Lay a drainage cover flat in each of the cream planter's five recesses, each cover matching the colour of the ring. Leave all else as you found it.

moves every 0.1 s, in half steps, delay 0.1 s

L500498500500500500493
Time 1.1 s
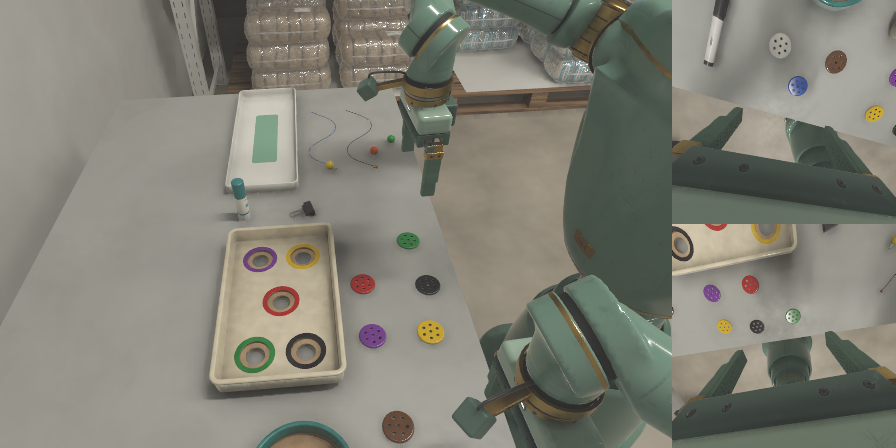C544 R531614401500600500486500599110e546557472 L547631299500600501485499599110e609592266

R500500506 L499502511
R499500517 L495506525498500501475
R496498535 L491512551499502503500
R494498554 L483516579497504505481
R491498572 L478522597499506509500
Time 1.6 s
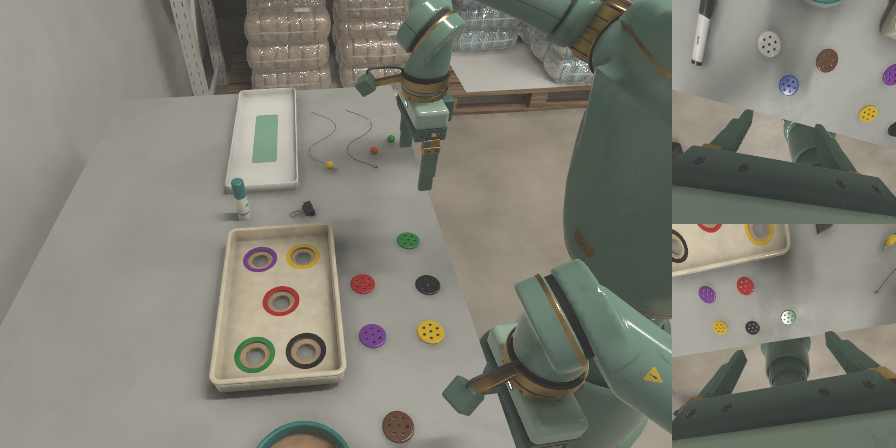C544 R530614406499600500486500599110e547557475 L546633306499600500486500599068e606593267

R489498585 L475524607499508515500
R489500596 L476526608500508519500e444538543
R488500602 L474526609500510521500e444544549
R486498607 L474530609500512521500e446546555
R486498607 L475536607500512519500e450546560
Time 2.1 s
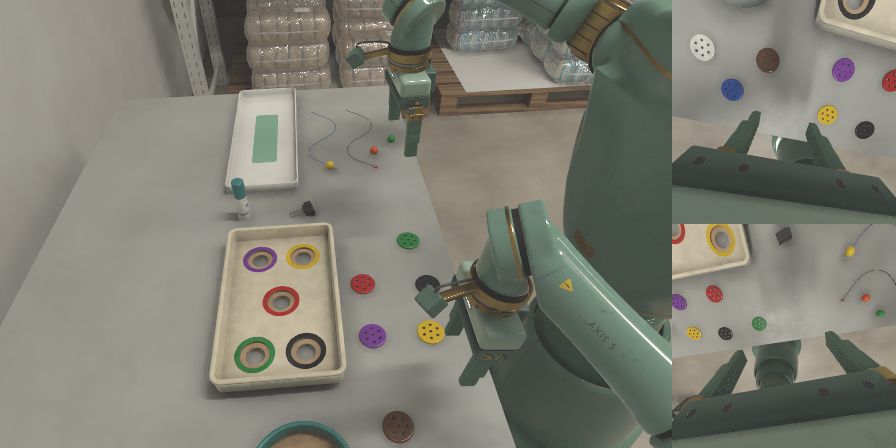C544 R527614430499600499485501599110e554558495 L539640334485599499494500600064e591601277

R487498603 L478544595499508517500e461548561
R487498598 L484550581500506513500e472550557
R488498588 L489548558501504508500
R491500576 L496540533
R493498557 L498530513
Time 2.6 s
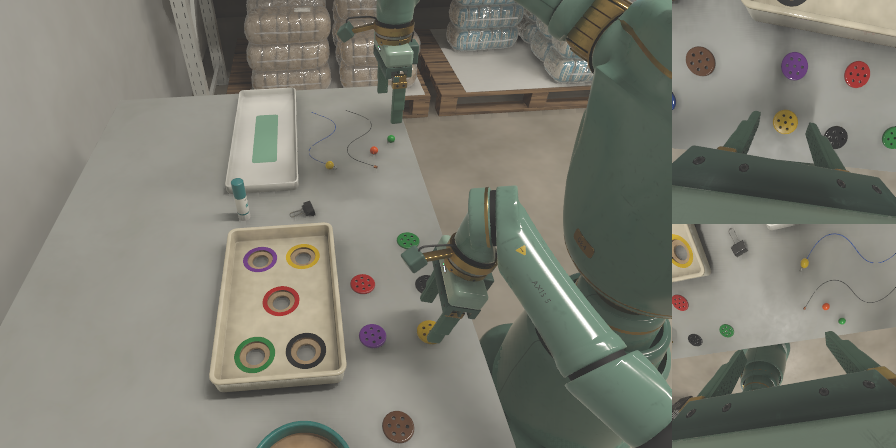C544 R523614455499600499485501599110e567561512 L534652354474597500500500600064e581613292

R496498539 L501520502
R496498520 L500510500
R499500509
hold
hold
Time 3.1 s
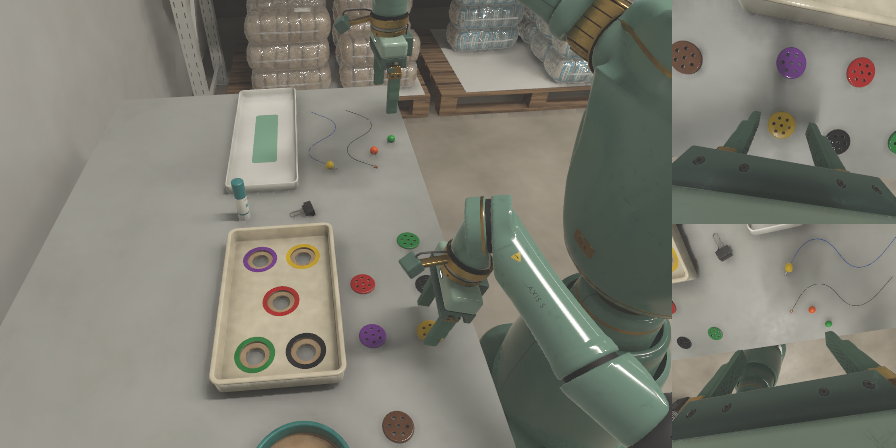C544 R522614463499600499486500599110e571562517 L534656355474597500500500600064e582616294

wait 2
L502500499
L504510501
L506520500
L506526500
L504524501500500500496
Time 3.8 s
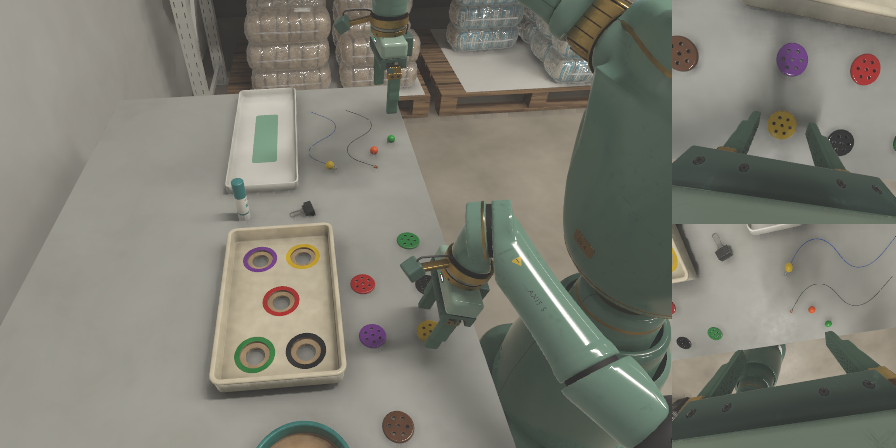C544 R522614463499600500486500599110e571562517 L534659355474597500500500600064e583618294

L502518499
L500510500
hold
hold
L502500499500500500494
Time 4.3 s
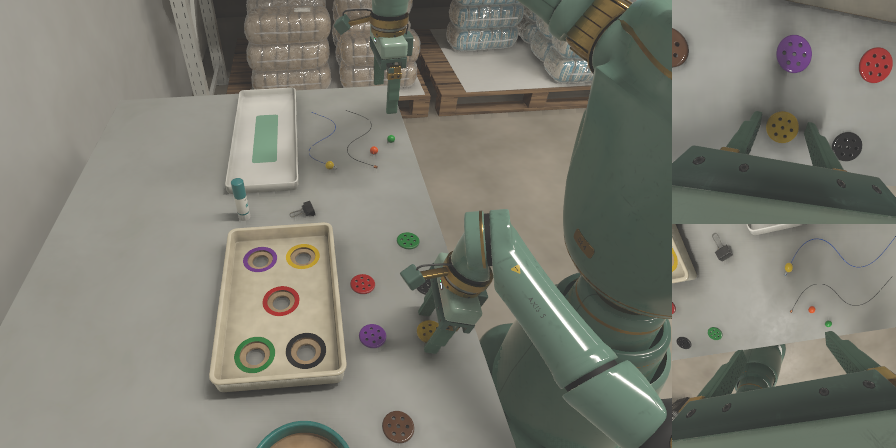C544 R522614463499600500486500599110e571562517 L535662355474597500500500600060e584620294

hold
L502500499500500500478
hold
hold
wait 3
L500484500
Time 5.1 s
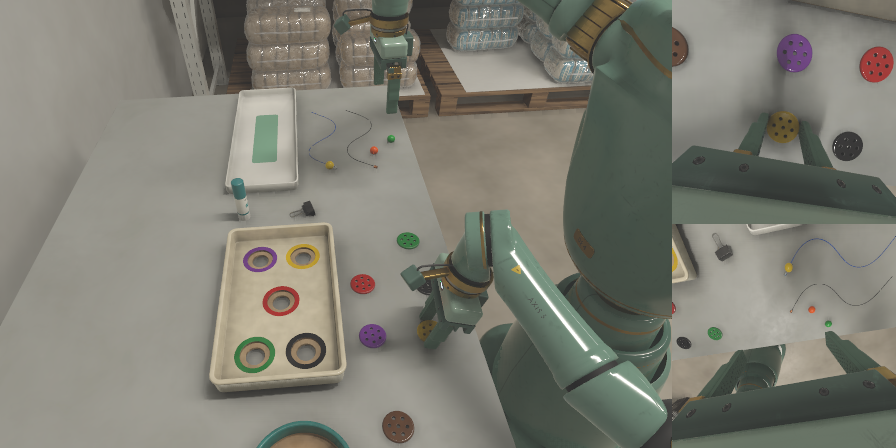C544 R522614463499600500486500599110e571562517 L535662355474597500500500600043e584620294

L498466501
L492440507501502502500
L478424515501504502500
L454432533499506504500e455468535
L432456551500510506500
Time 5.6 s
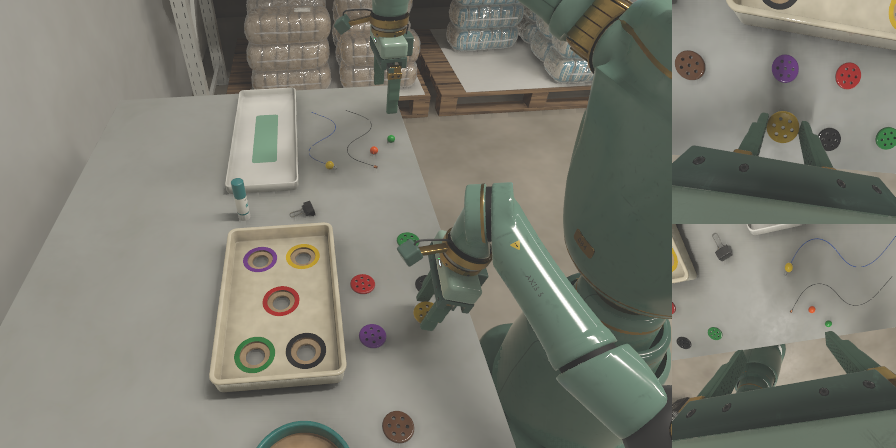C544 R522614463499600500486500599110e571562517 L531649357473596501502500600043e580614294

L419480563501512510500
L414490565500514513500
L414496565500516515500
L412498566503518516500
L412500566503518516500
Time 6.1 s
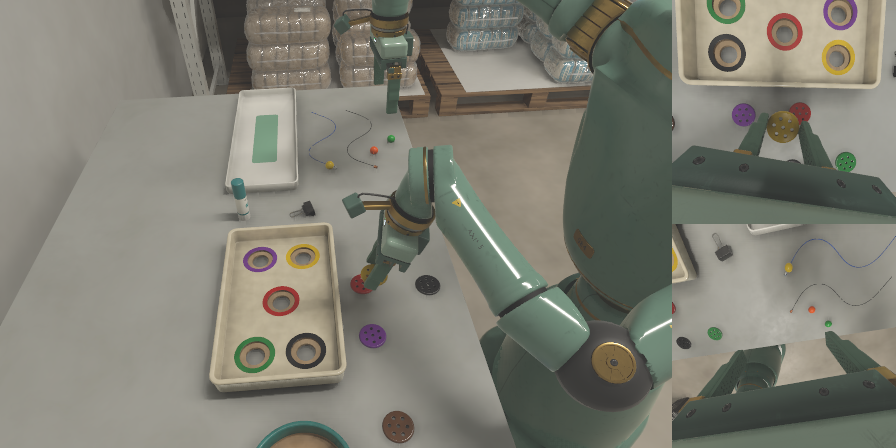C544 R522614463499600500486500599110e571562517 L510645374466594505514500599043e569612312

L412498566502516514500
L414498565502514512500
L415502563502512512500
L425514553501508510500
L441526544502504506500
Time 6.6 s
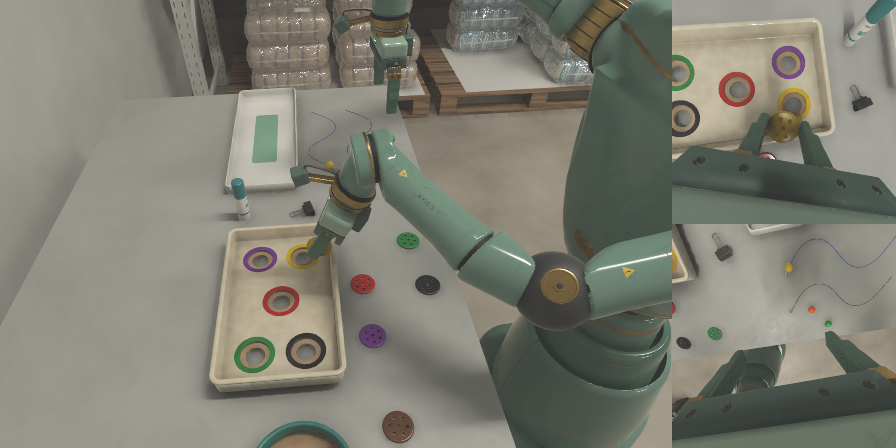C544 R522614463499600500486500599110e571562517 L487646390458590511526500597043e563609335

L462530527501502504500
L481530512
L492522502
L498514501
L502506499
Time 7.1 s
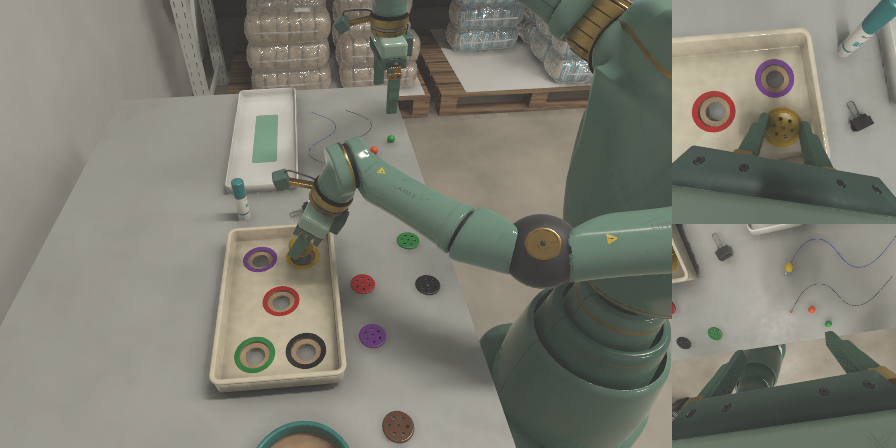C544 R522614463499600500486500599110e571562517 L479653396457589512527500596043e562606348

hold
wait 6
L502498499
hold
hold
L503508501
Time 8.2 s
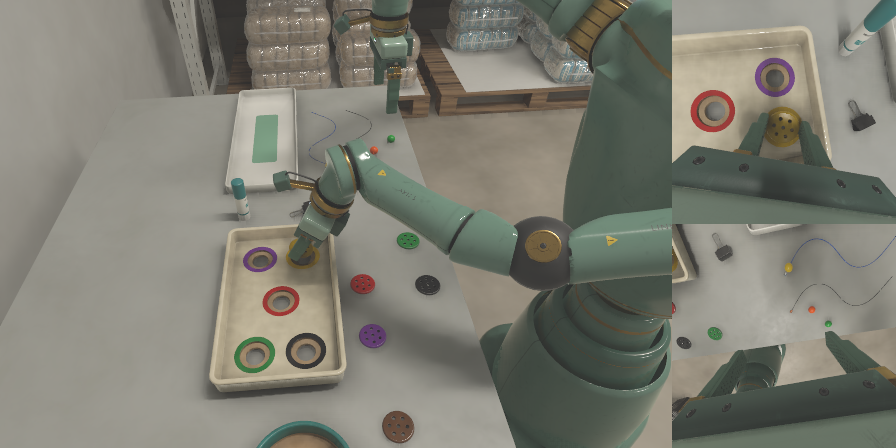C544 R522614463499600500486500599110e571562517 L480653395457589512527500596043e562606347

L503516501
L501520502
L501518502
L503512501
L502506499
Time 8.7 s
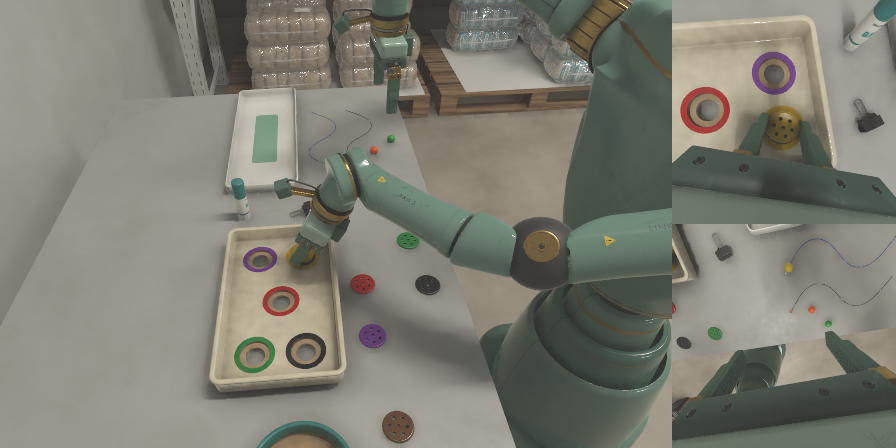C544 R522614463499600500486500599110e571562517 L480658396457589512527500596043e563608348

hold
L500502500500502500512
hold
L503500501
hold
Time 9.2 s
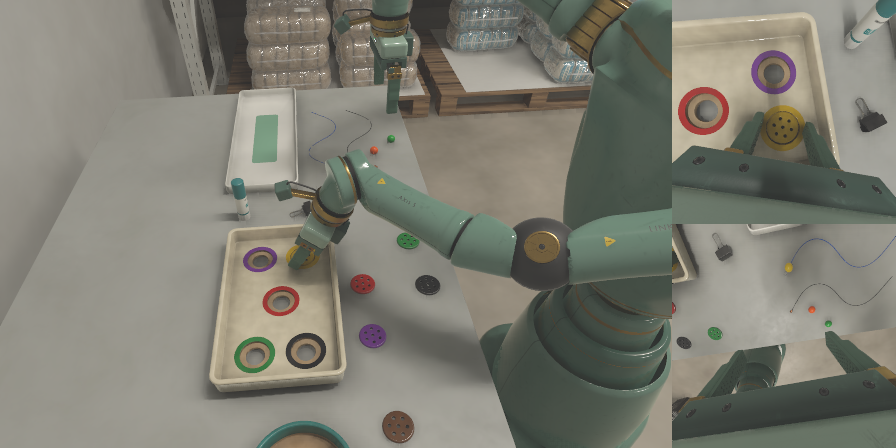C544 R522614463499600500486500599110e571562517 L480658396457589513528500596055e563608349

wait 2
R502496499500502500500 L502488499
R500494500500504500500 L504472499
R500492500500508500500 L516448491499498496500
R502490499500512500500 L534436481497498490509
R502488499500516500500 L557448467495500485500
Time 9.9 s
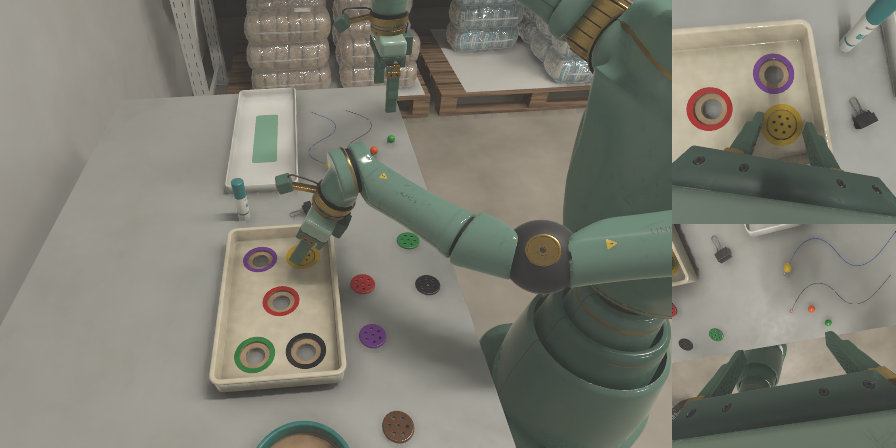C544 R522613463500600500489500599110e571562516 L481653395458590512527500596055e562607346

R502486499500518500500 L577470457493500479500e502508441
R502484499500520500500 L585494450492500475500e506514439
R502484499500520500500 L585510452494500475500e510516444
R500484500500520500500 L571530461495500478500e513524456
R500484500500518500500 L552542473495500485500
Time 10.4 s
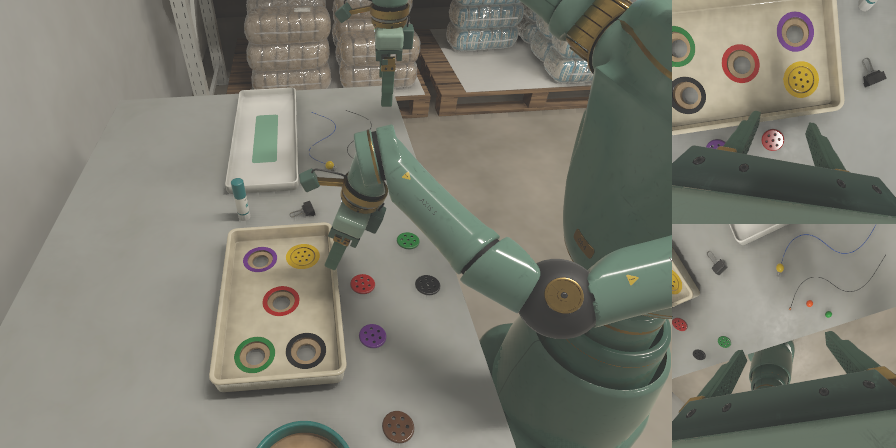C544 R522610463500600499505501600110e571561516 L500647385473596508527500596064e564610331

R500486500500516500500 L531544484
R500490500501514502500 L515532493
R502492499501510502500 L506522498
R502494499500506500500 L502512499
hold
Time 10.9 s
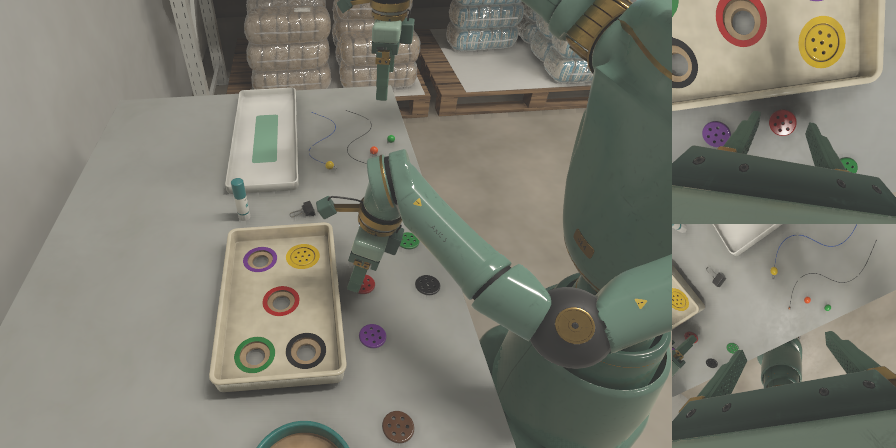C544 R522607463499600500519501598110e571560516 L507656381480598506527500596064e567616326

hold
L502500499
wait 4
R500504500 L500496500
R500512500e496518501 Le493506498
R500518500e492528502 Le490512495
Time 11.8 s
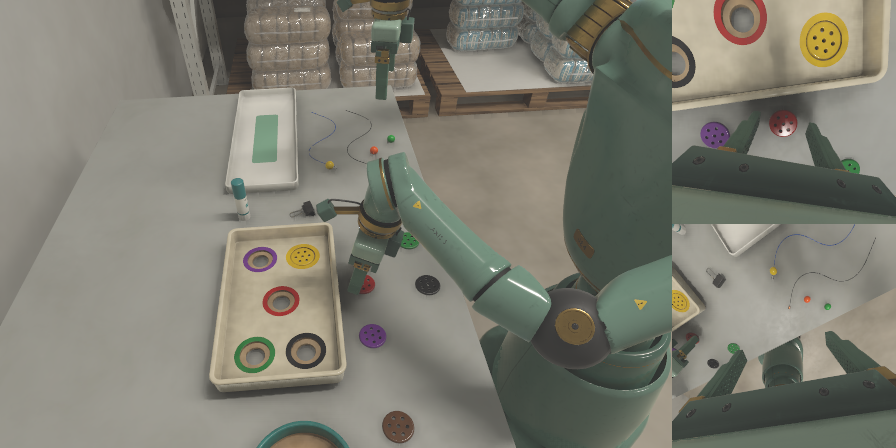C544 R522607463499600499520501598110e571560516 L507656381480598506527500596064e567616326

R500524500e492534502 Le487516492
R500524500500500500500e492534502 L500494500e485514492
R503530501e490540503 Le482518491
R502534499e490544503 Le478518490
R500540500e489550504 Le476520491
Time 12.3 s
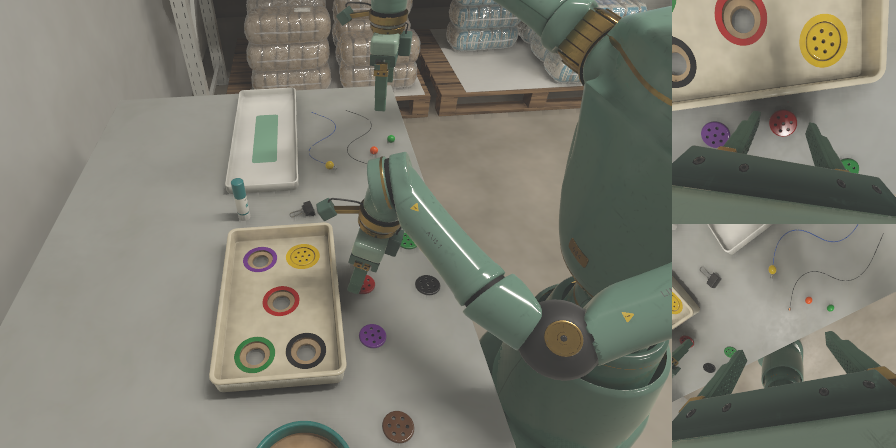C544 R522613463500600500520501598110e570569517 L507656381480598506527500596064e563620325

R500540500e489552504 Le476520491
R502542499e489552504 Le475518489
R502542499e489552504 L500498500e474516490
R500544500e489554504 Le474514490
R500542500e489554504 Le474512490
